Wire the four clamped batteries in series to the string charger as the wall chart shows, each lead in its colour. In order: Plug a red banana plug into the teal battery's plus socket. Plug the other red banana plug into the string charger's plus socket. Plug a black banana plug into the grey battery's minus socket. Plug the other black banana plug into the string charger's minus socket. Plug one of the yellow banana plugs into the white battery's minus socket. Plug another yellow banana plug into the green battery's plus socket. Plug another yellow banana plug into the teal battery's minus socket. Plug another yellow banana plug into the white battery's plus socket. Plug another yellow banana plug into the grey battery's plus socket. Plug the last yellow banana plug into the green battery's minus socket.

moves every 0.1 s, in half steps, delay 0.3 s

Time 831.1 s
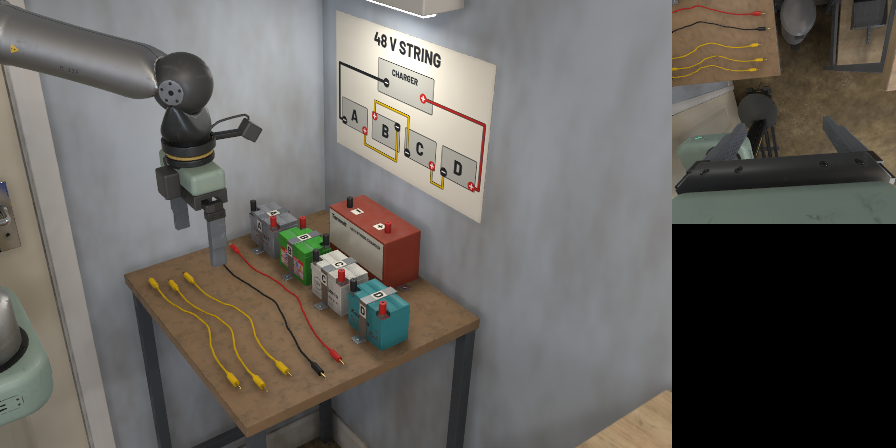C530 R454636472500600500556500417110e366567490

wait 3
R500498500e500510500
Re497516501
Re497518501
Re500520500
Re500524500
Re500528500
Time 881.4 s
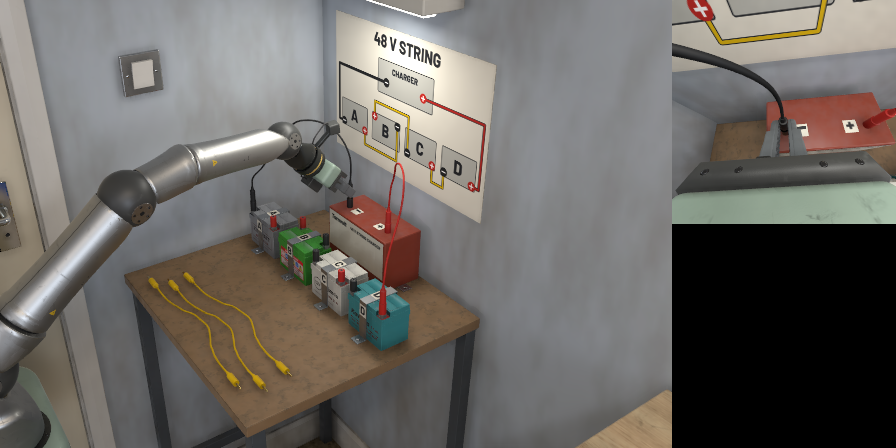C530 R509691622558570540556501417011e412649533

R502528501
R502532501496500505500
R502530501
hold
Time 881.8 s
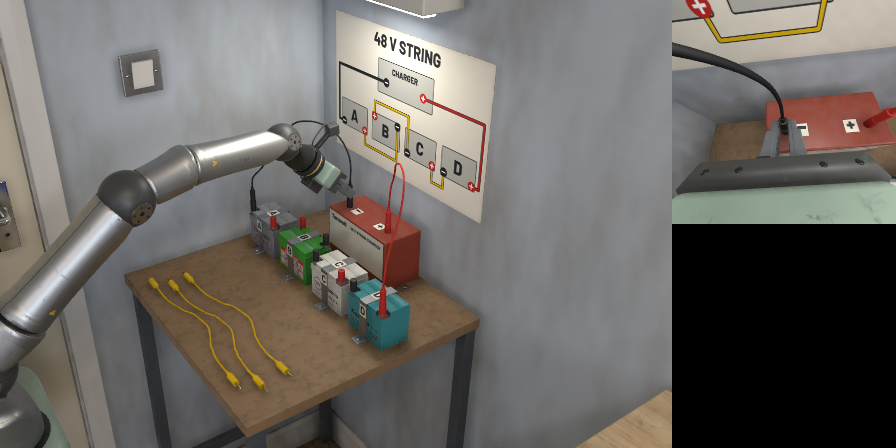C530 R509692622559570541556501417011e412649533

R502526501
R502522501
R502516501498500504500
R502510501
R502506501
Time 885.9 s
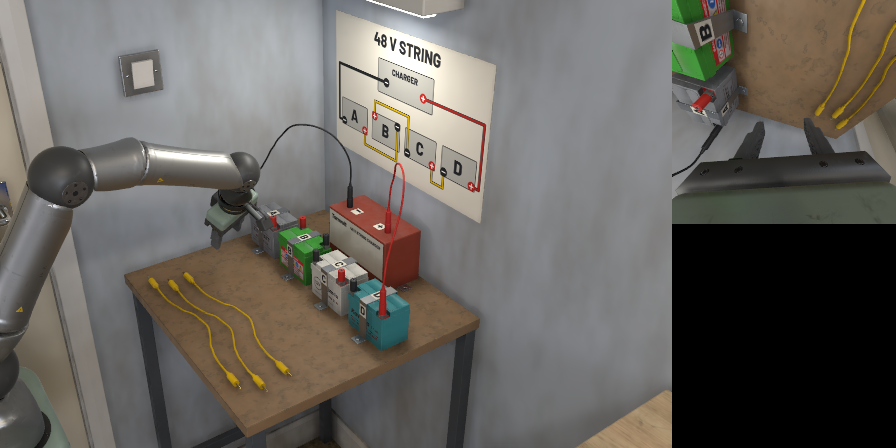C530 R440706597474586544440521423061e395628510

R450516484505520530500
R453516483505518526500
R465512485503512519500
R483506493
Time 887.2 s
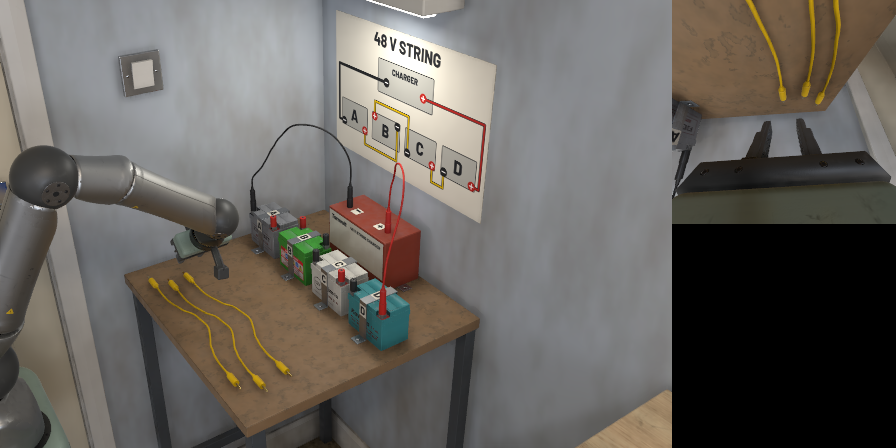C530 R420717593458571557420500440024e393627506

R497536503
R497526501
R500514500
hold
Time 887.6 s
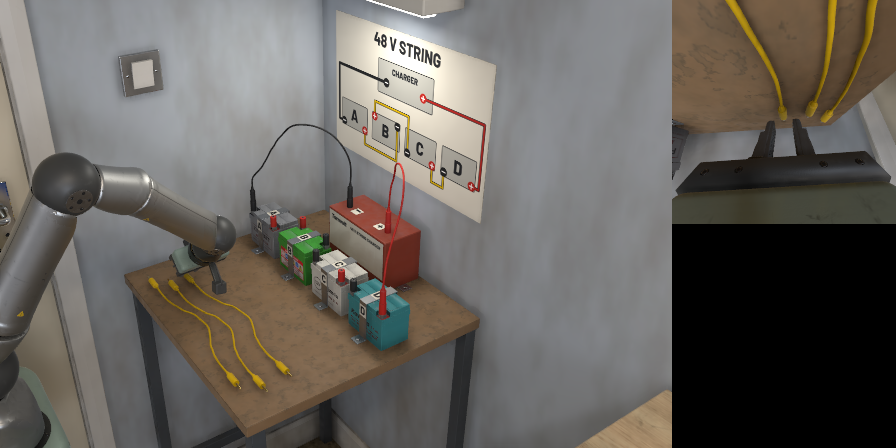C530 R418727596458571557420500440024e398630507

R500504500499500502476
hold
hold
hold
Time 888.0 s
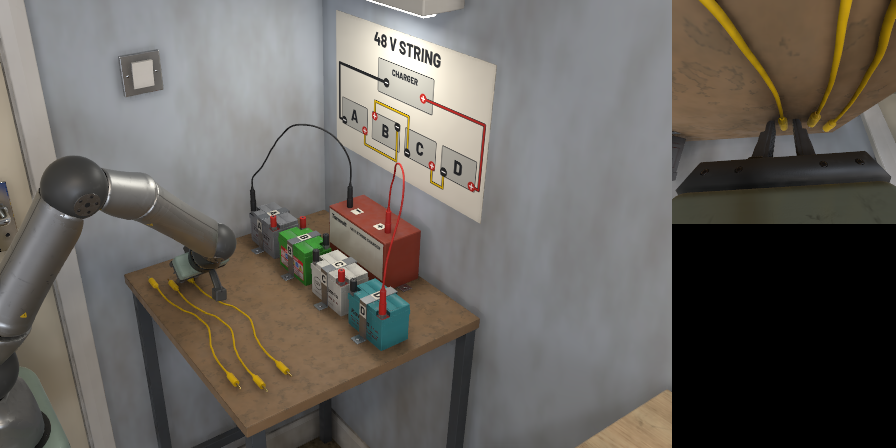C530 R418730596458571557420500440024e400631507

hold
hold
hold
hold
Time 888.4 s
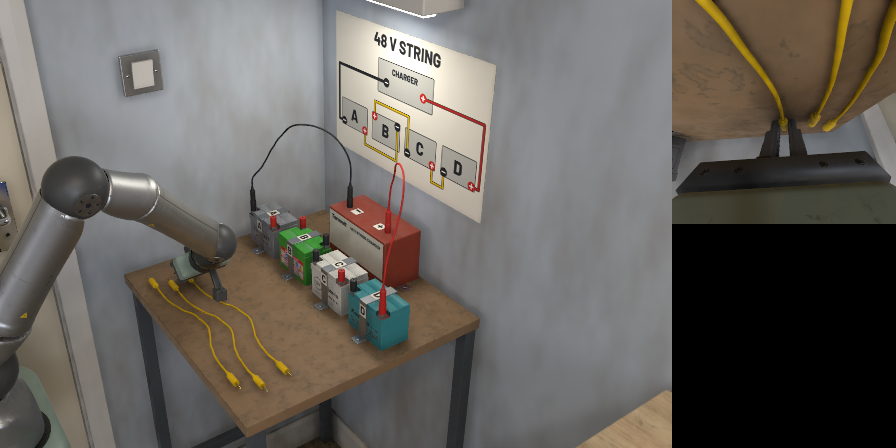C530 R418730596457570557420500440011e401631507

R503480499499496493500
R509458499497490486500
R522452498497484477500
R537458494494480472500
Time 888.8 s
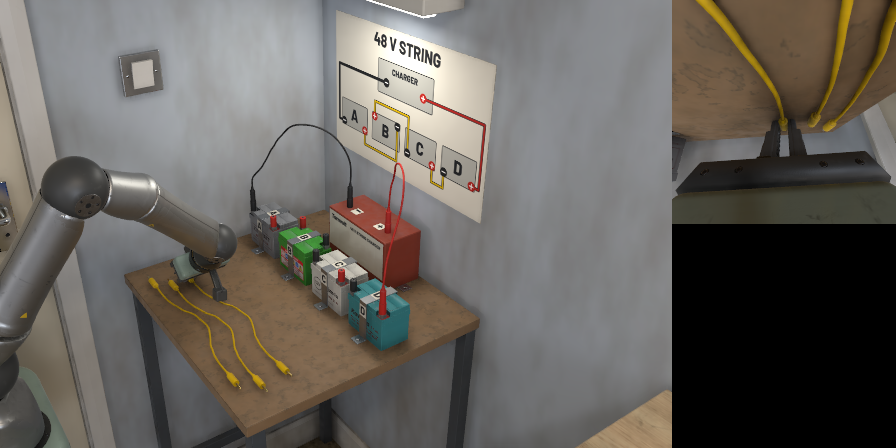C530 R418729596458571556421501439011e399630507

R544462492495480470500
R546466493495480470500
R549470492496478468500
R549474492496478468500
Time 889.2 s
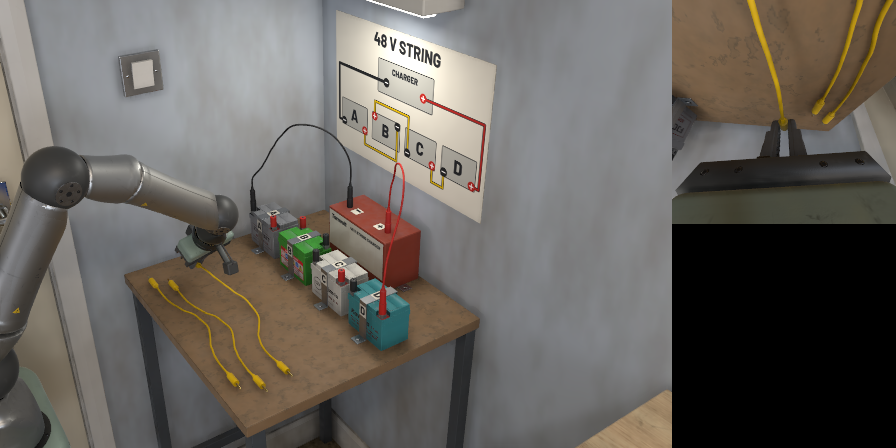C530 R425719595466581548432514428011e392627508

R550476490495478470500
R550478490495478470500
R547478491496480468500
R547478491496480468500
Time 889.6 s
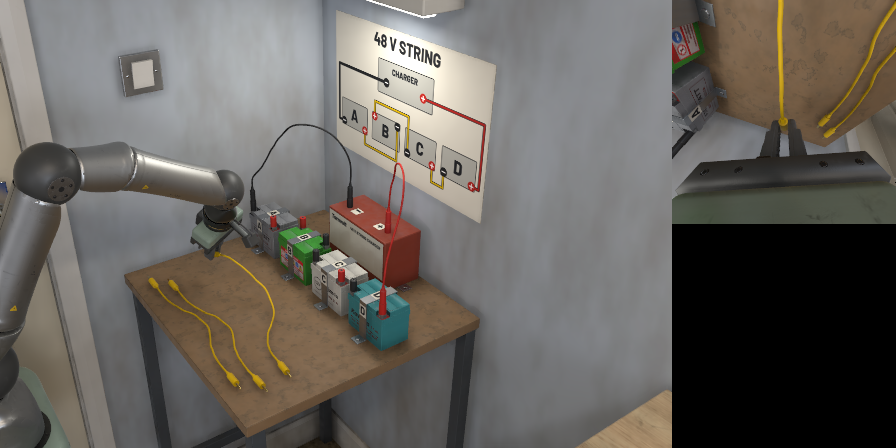C530 R435713593478588541447524419011e391626509

R548480489496478468500
R550482490494478467500
R547480491494480467500
R545480490495480470500
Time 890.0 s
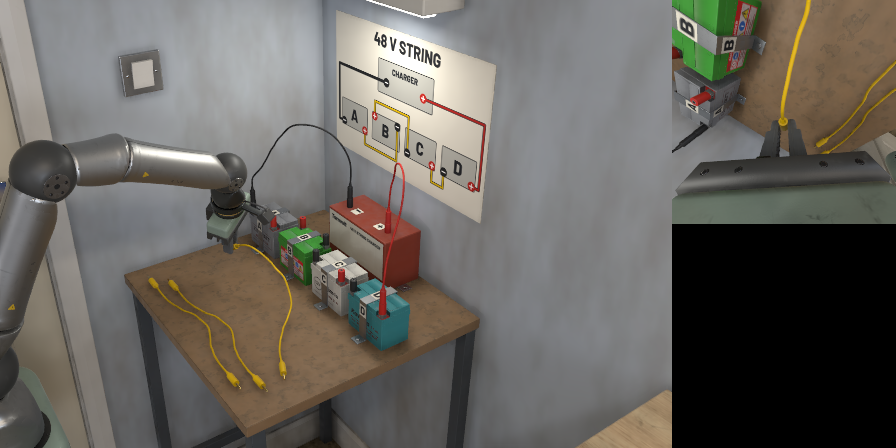C530 R446708590493593535469532410011e389625509

R545478490495478470500
R545480490496478468500
R545480490496480468500
R546482489496480468500
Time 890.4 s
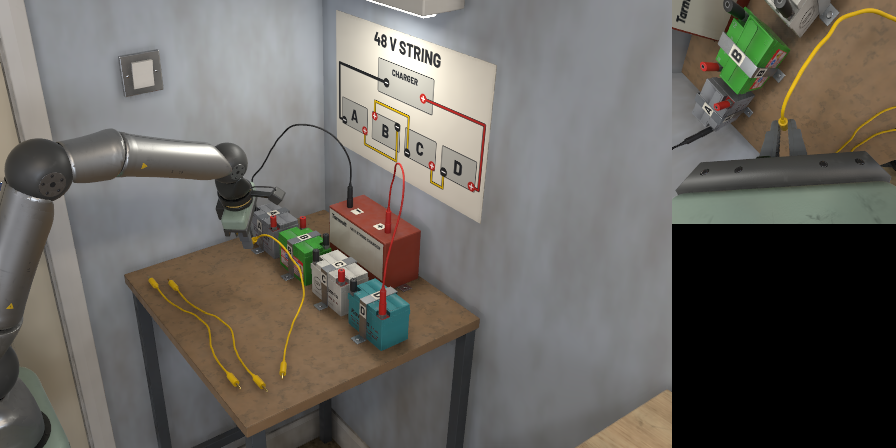C530 R456704588511594531492532406011e387625509

R545482490496478468500
R543482490495478470500
R545482490495480470500
R545484490496480468500
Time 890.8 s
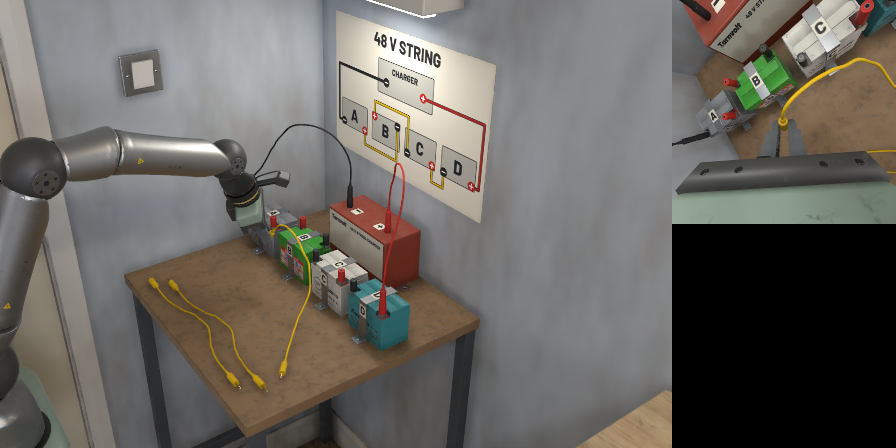C530 R467700586528591531515528405011e386624508

R545486490496478468500
R545490490496478468500
R544494492496480468500
R544498494495480470500
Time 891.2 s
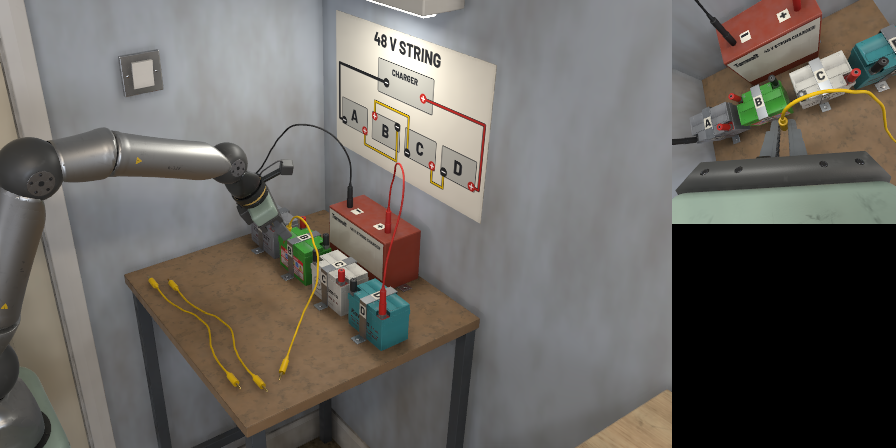C530 R477696584544583534537518409011e385623507

R542506498497484475500
R537512500499488482500
R521508502
R506502500499498497500
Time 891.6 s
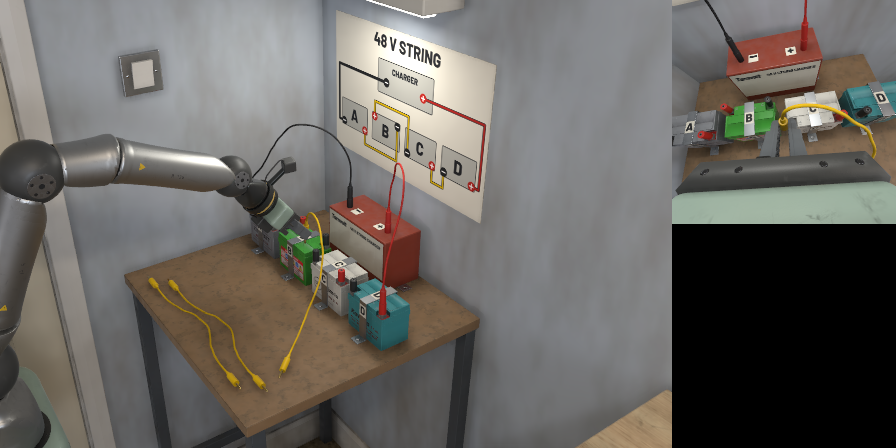C530 R488695582557572540554503416011e387624506

hold
hold
hold
R500502500
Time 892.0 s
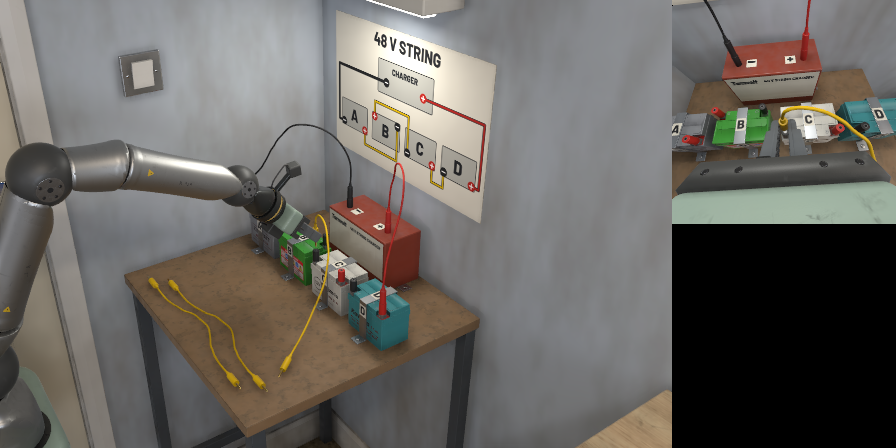C530 R490696582559570541557500418011e389625506

R500506500
R500510500
R500510500
R500510500
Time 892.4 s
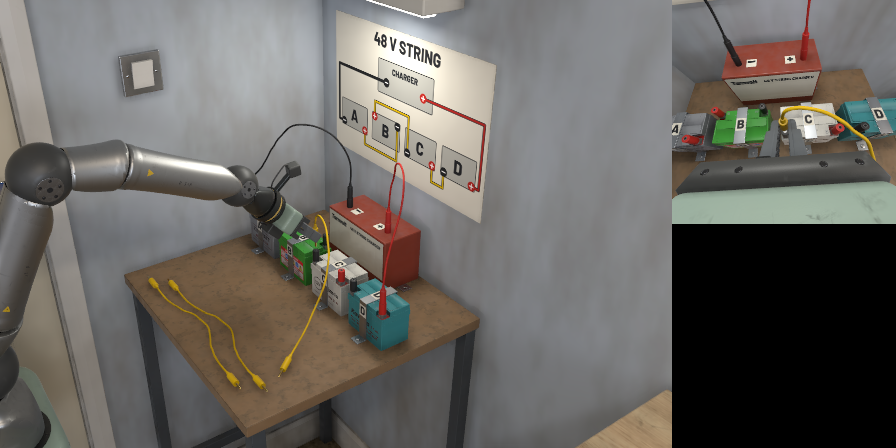C530 R490697582559570541557500418011e389625506

R500512500
R500512500
R500512500
R500512500
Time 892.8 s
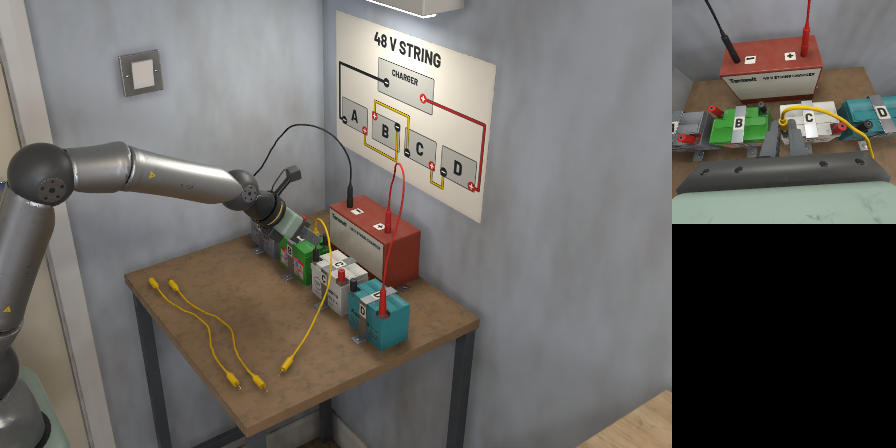C530 R490699582559570541557500418011e390625506

R500516500499500502500
R500518500497500503500
R500516500497500503500
R500520500
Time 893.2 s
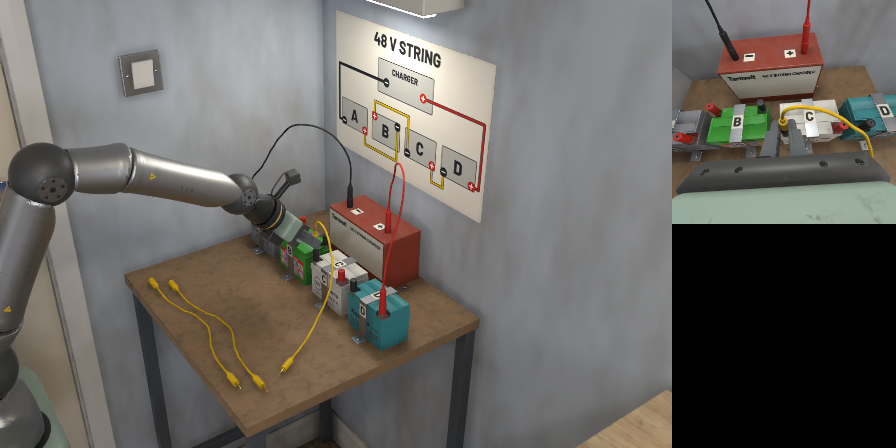C530 R490701582559570541557500418011e390625507

R500524500498500504500
R502528501498500506500
R502528501
hold
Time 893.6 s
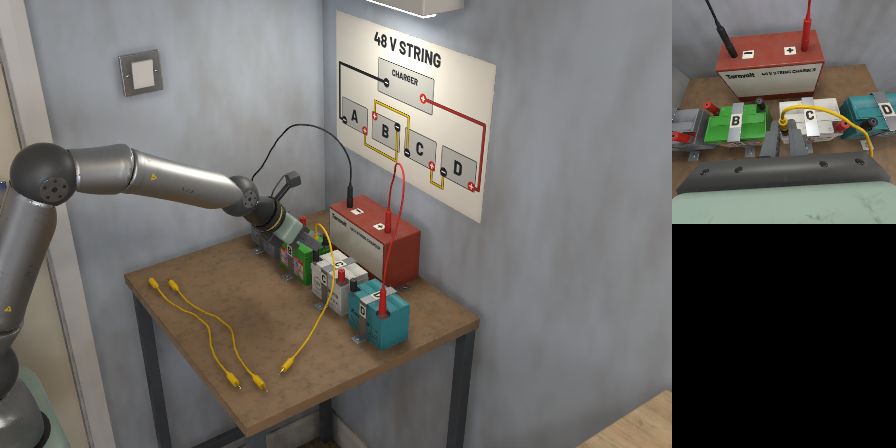C530 R490702582559570541557499418011e390625507

hold
R500518500
R500512500498500504500
R500508500
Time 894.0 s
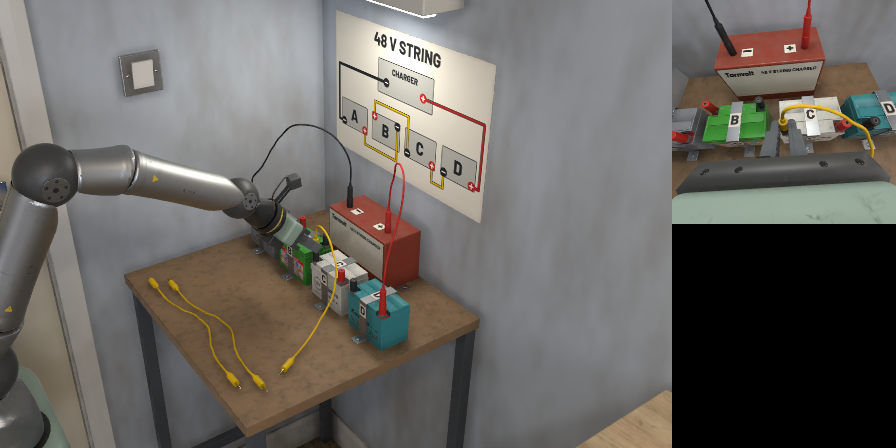C530 R490703582559570541557500418011e391626507

R500502500499500502500
R500498500500500500500
R500496500
hold
hold
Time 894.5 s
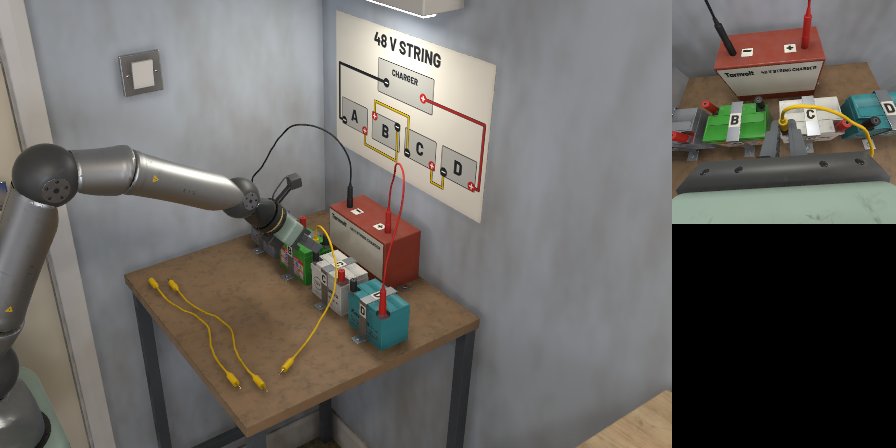C530 R491703582558570541557500418011e391626507

R500496500500500500513
hold
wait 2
R495500496
R480494485497498503500
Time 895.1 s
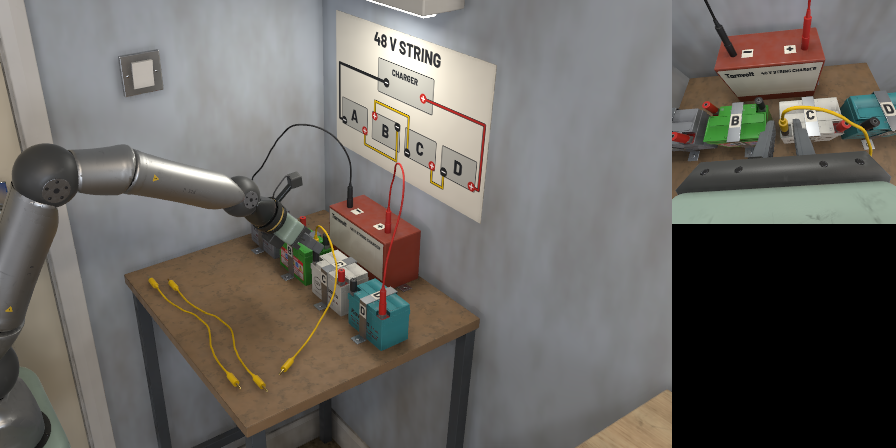C530 R491702582558570541557500418024e391626507

R469488474491496507500e483490473
R471490464481494514500
R477498460476492521500
R481502457473490523500
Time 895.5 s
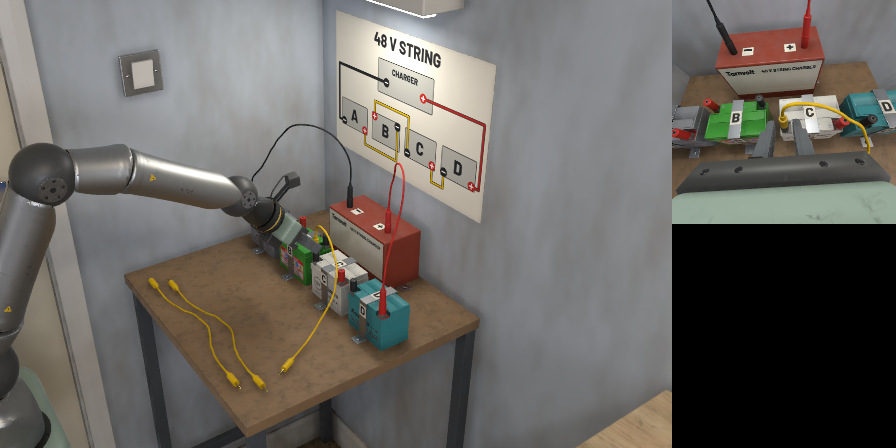C530 R489702581557571540558500418024e389625506

R486504455473490523500
R490506455476490522500
R493508454474490522505
R493510454473492523500
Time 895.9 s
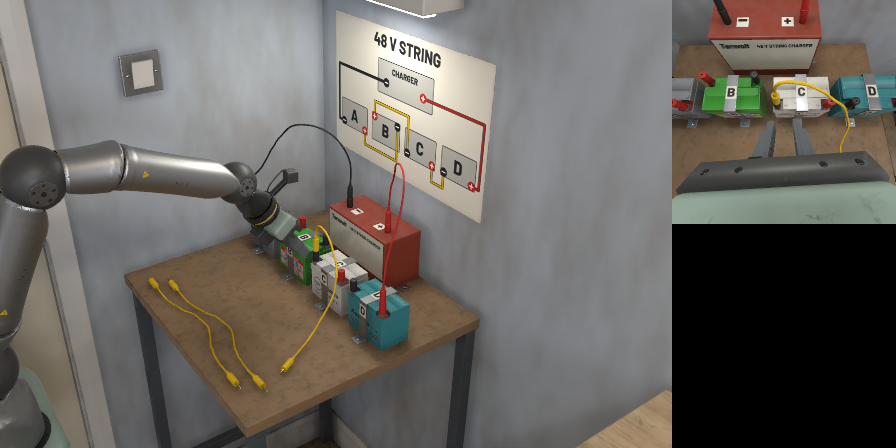C530 R482700571543586529564494423024e389625501

R497512455473492523509
R499512454474490522500
R499512454474490522506
R499512454474492522500
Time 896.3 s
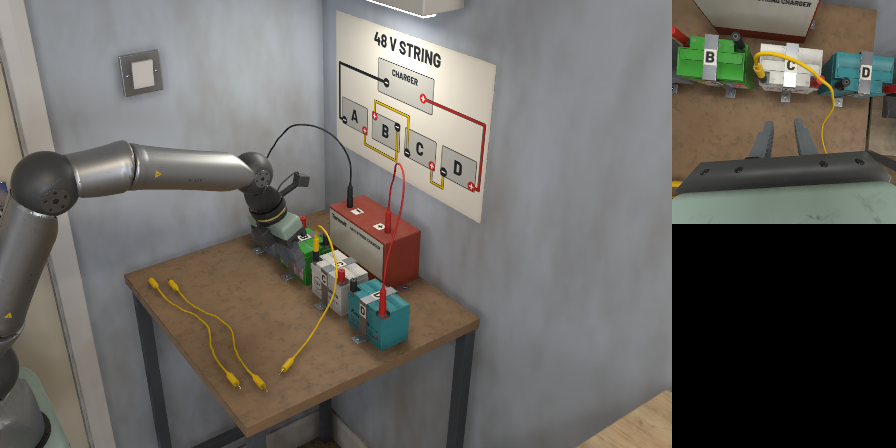C530 R481702562527595515570492429029e394627501

R500514457474492522506
R500514457474490522500
R501512455473490523506
R501512455474492522500
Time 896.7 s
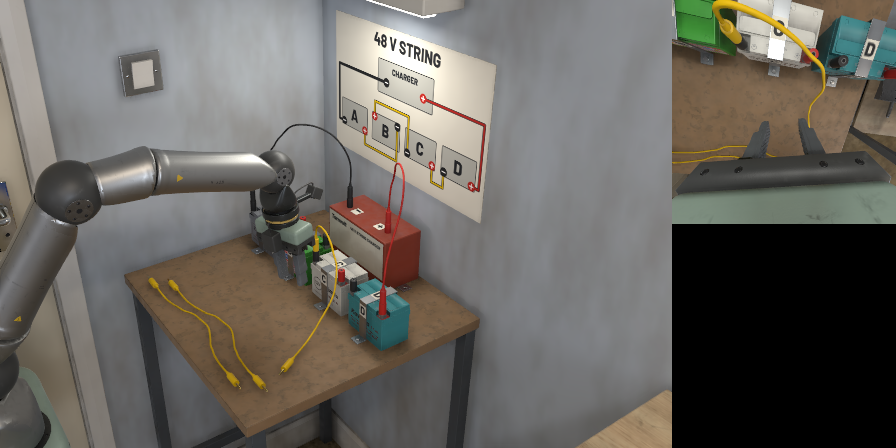C530 R480705552510599497576491436041e401631502

R500514457474492522506
R500512457474490522500
R503512456474490522506
R501512455474490522500
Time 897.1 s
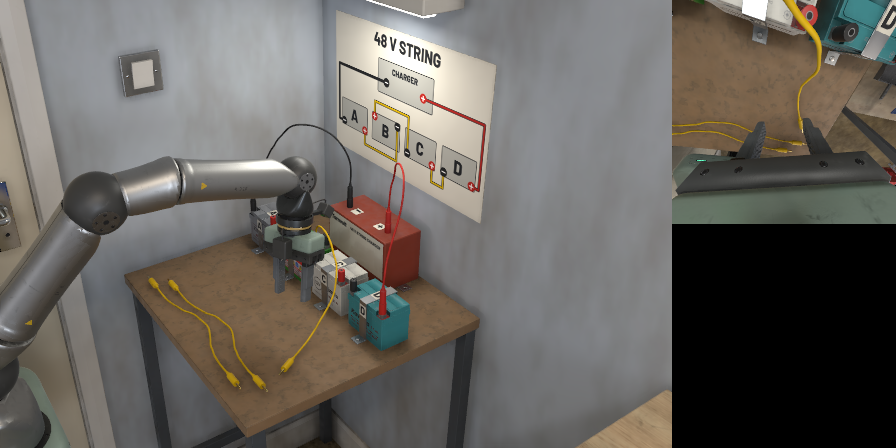C530 R480707542493597478582493443053e410637505

R500512457474492522500
R500512459477492519500e526528504
R501510466484494513500
R501504481491498507500
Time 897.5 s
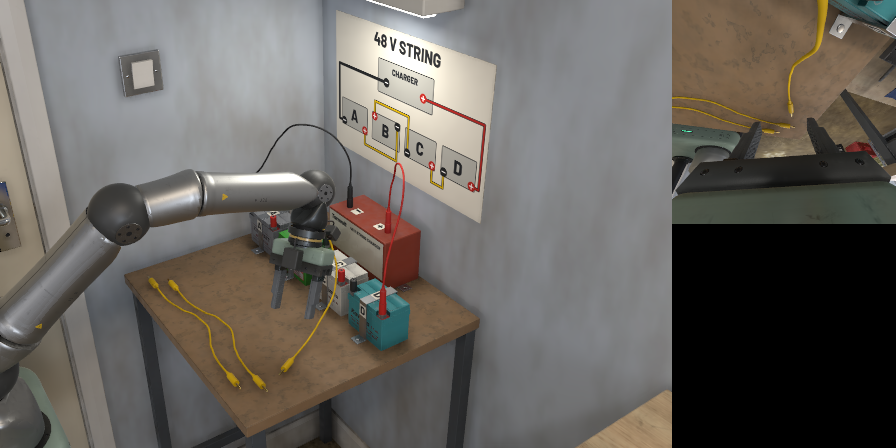C530 R481710532480588458587497451065e417644509

hold
R500500500
hold
R499506497500500500483
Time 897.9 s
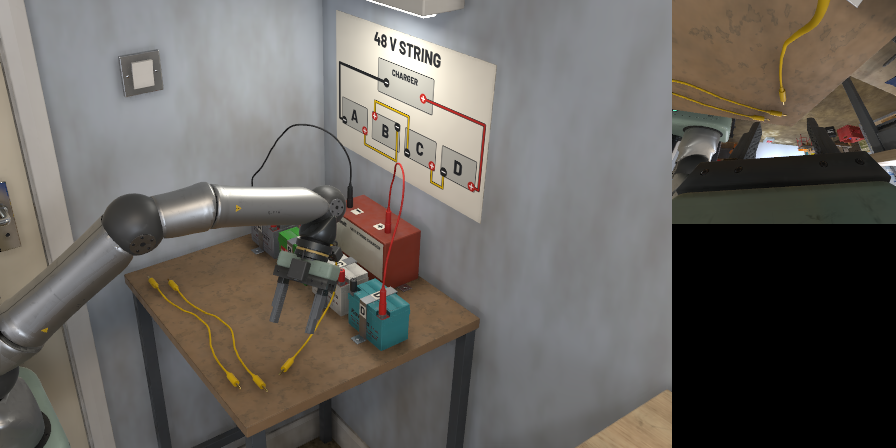C530 R481712525473580446589500455065e421649510

R495520491495498502500
R492534484491498505471
R491548481489500506500
R491554481487500505500
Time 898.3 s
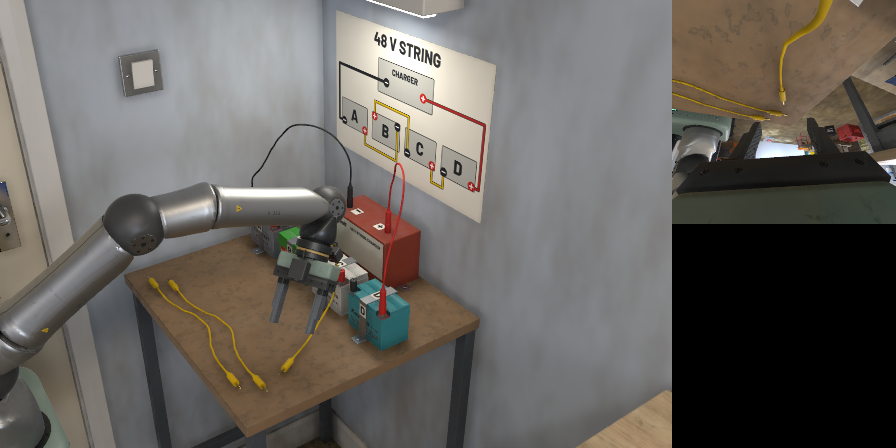C530 R480712524473580446589500455053e421649510

R493552486490498504500
R496546490492498503500
R498534495
R498524499
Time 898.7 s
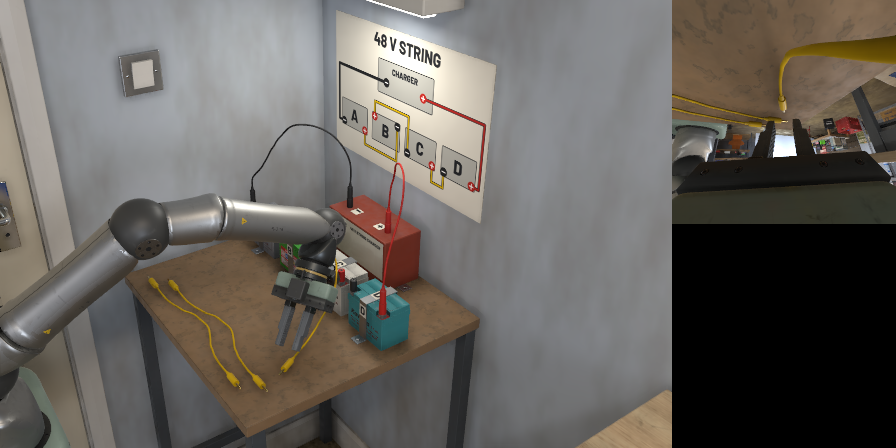C530 R478722521470574439589500455024e423652510

hold
hold
hold
R500502500500500500476
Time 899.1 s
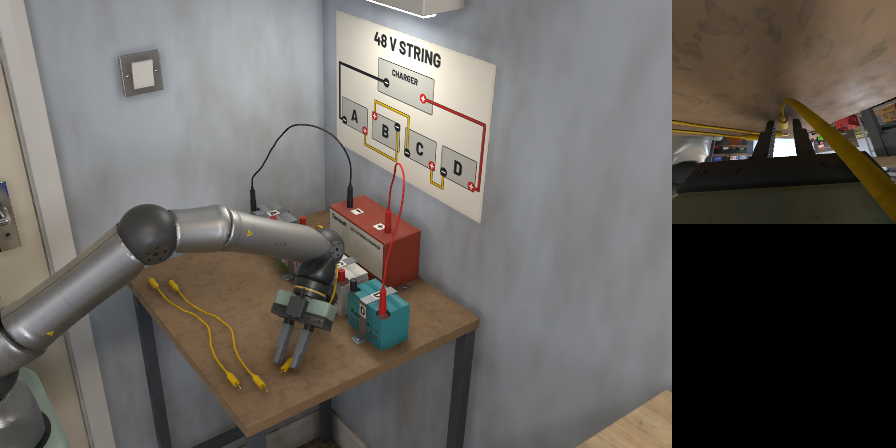C530 R478730519469571437590500456024e425655511

hold
hold
hold
hold
hold
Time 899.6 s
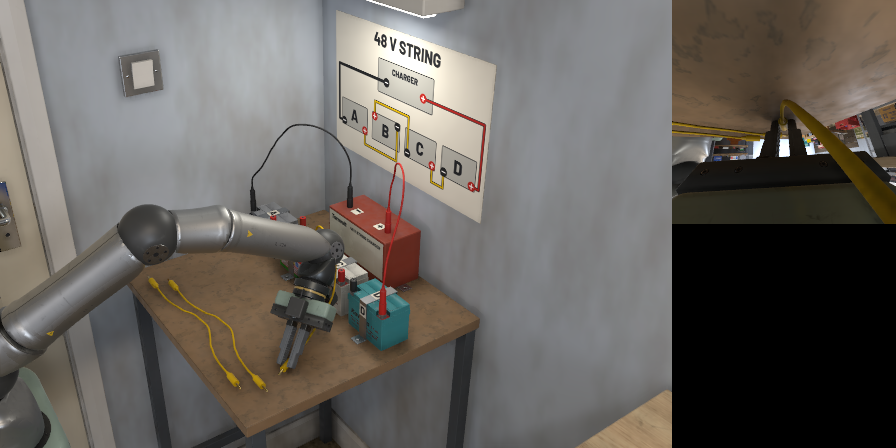C530 R478730519469571436590500456011e425655511

R500478504505500498500
R501454513511500494500
R501442539522502489500
R504444564529502486500
R503452577533500483500
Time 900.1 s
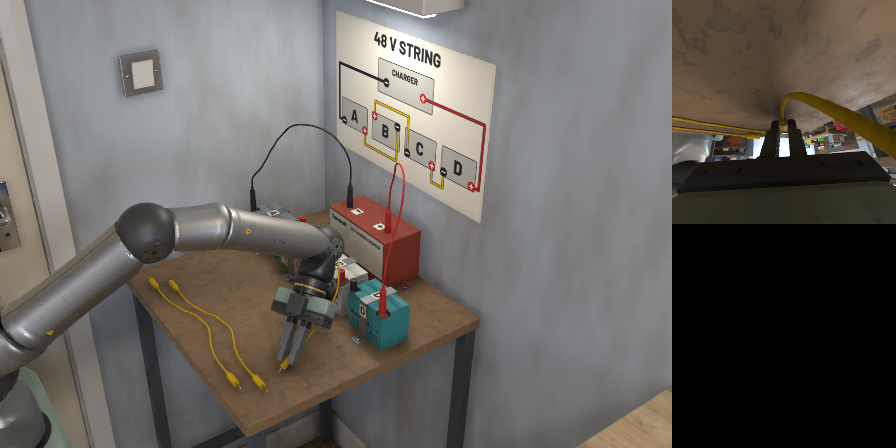C530 R478725521471574440590500456011e423651511

R503462581534500481500
R502468583533502483500e482480492
R502470585533502483500
R502472583534502481500
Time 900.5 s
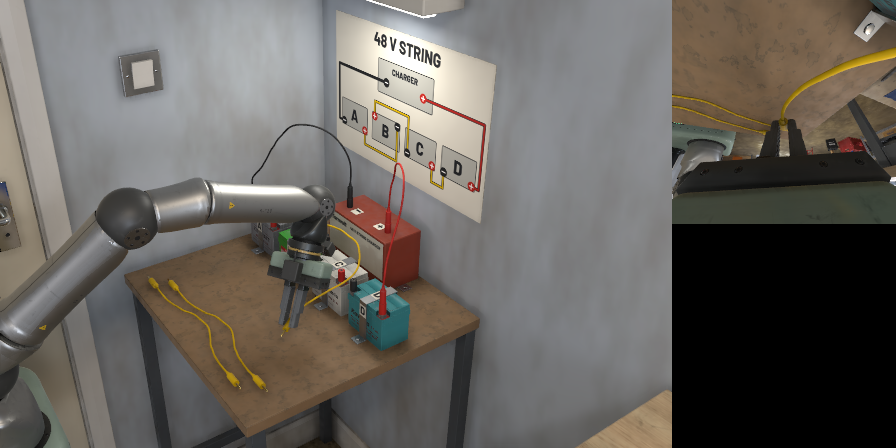C530 R479715537481589459590499455011e417645510

R502472585535500482500
R502474583535500484500
R501474582533500483500
R500474584534502481500
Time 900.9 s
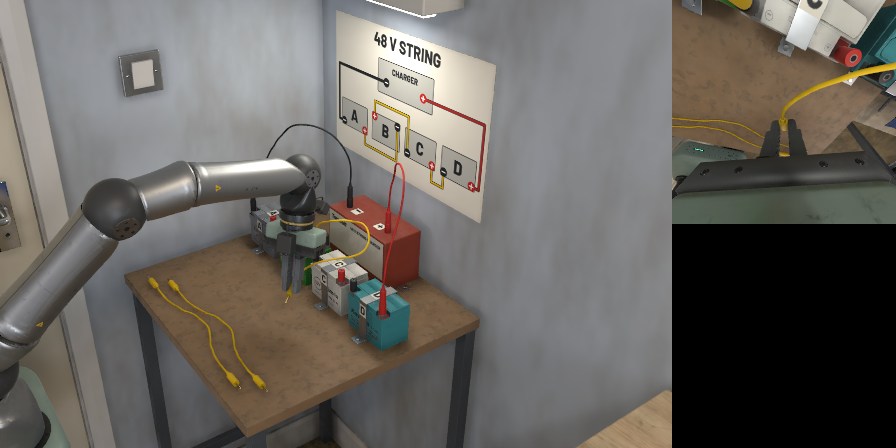C530 R479709553492598480589498454011e414642509

R501474582535502482500
R501476581535500482500
R501476581534500481500
R501476581534502481500
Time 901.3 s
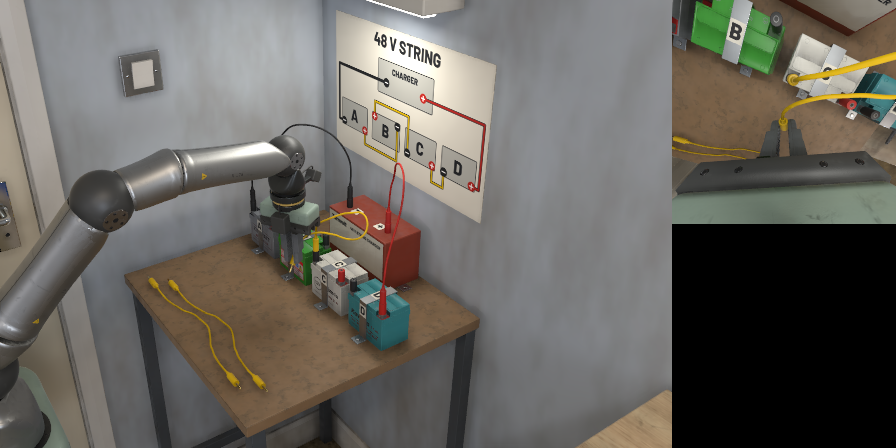C530 R480702575507599509588498453011e409637509

R501478581535502484500
R501480581535500484500e496496494
R501484581534500481500e498498495
R503488581534502481500
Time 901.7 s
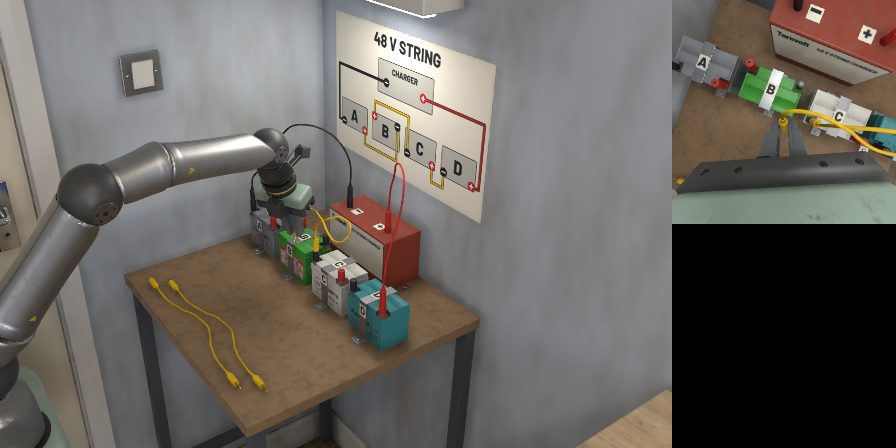C530 R480697591519593531587498452011e406635508

R504494580533500483500
R506508565525500487500
R507514546517500490500
R505512526
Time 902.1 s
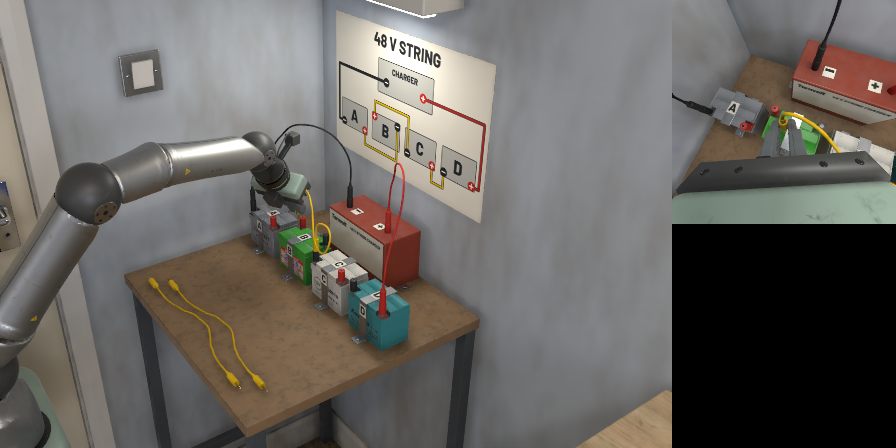C530 R481694609531579553587499451011e405634508

hold
hold
hold
R500504500
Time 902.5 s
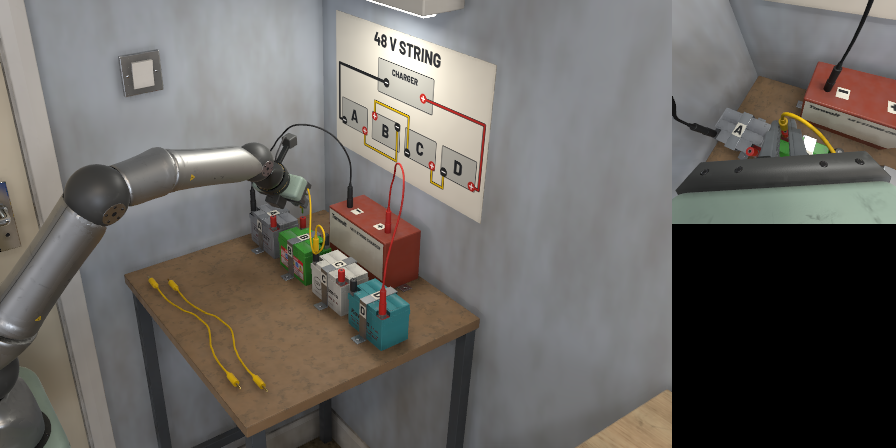C530 R482696617535571561587499451011e407636511

R500508500502502501500
R502510501
R502510501
R500510500
R500510500
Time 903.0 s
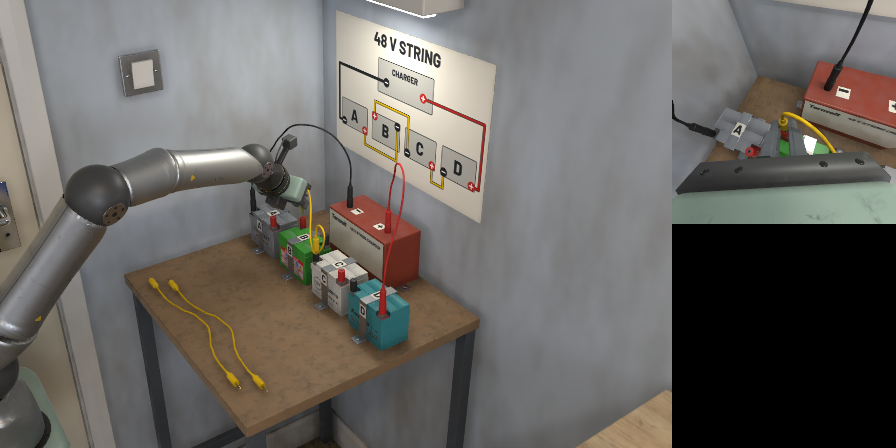C530 R482697617536571561587500450011e407637511

R500510500
R500512500499500502500
R500514500
R500516500
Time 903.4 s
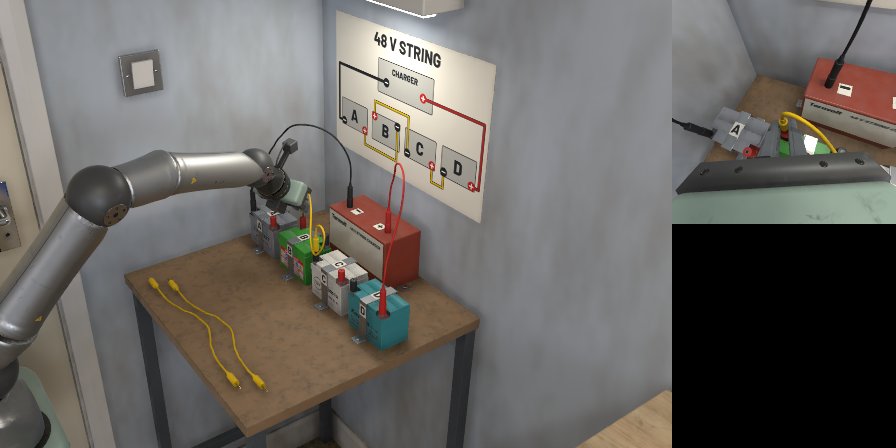C530 R482699617536570561587500450011e408637511

R502518501497500501500
R502516501
R502520501497500501500
R502522501497500503500
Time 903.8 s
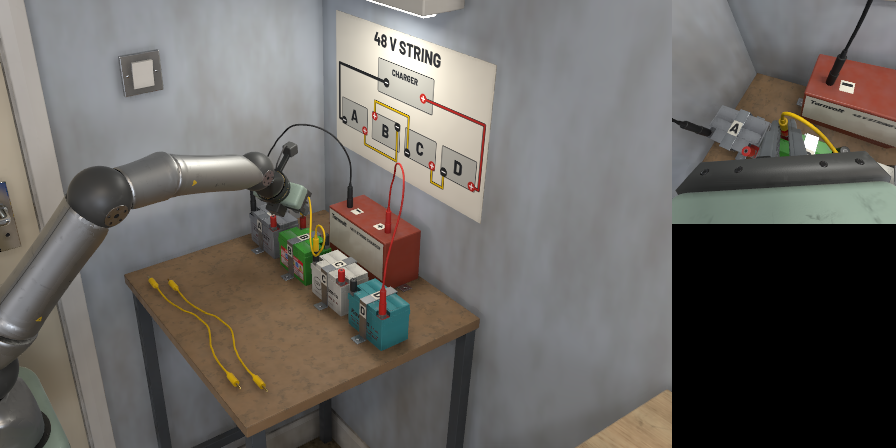C530 R482701617535570561587500450011e408637511

R502526501
R502530501
R502524501
R502524501495500502500
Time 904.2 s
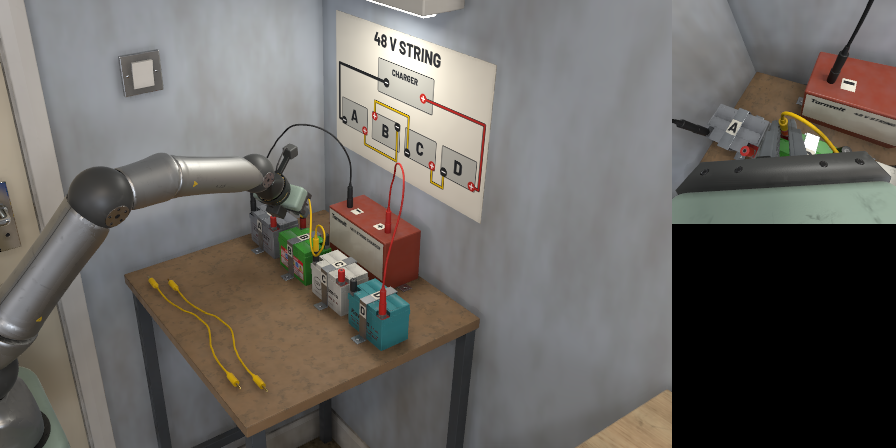C530 R482702617535571561587500450011e409638512

R502520501
R502516501497500503500
R502510501
R502506501499500502500
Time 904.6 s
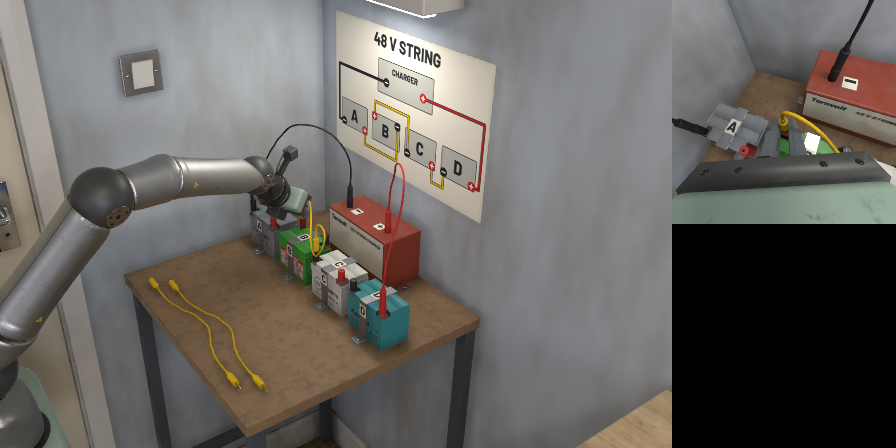C530 R482703617536571561587500450011e409638512

R500500500500500500500
R500496500
hold
hold
